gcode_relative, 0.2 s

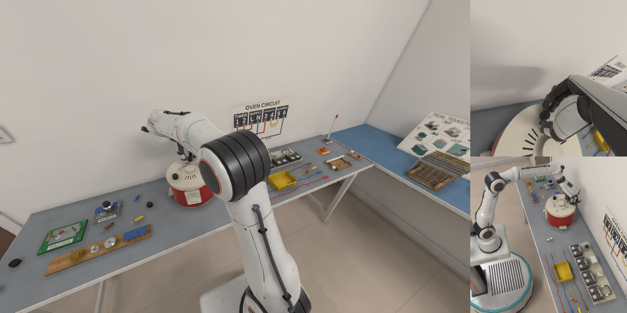R 711 97 177, 0 1 -100, 74 -67 -1, 32, tips 21 40 176, 34 93 178, 9 93 178, -14 57 94, -30 55 84. Camera 22 124 682, 73 -30 -61, -38 -92 0

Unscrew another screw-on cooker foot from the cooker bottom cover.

G91 G1 X0.1 Y0.5 Z0.0 A-0.3 B-0.1 C-15.9 S31.8
M100 (index) -0.1 -1.4 0.0
